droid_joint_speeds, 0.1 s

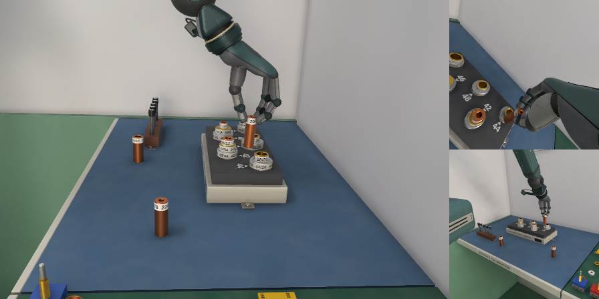R joints 18 55 91 -3 0, 674 -179 157, 0 0 -100, 95 -30 0, 12, tips 14 33 124, 24 59 126, 6 60 125. Torso joints 797. Camera 284 -807 356, 45 83 -34, 89 -46 5

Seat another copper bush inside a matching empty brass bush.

[0.01, 0.08, -0.23, 0.15, -0.01, 1.00, 0.000, 0.000, 0.000, 0.000, 0.000, 0.000, 0.000, 0.000, 0.000, 0.000]
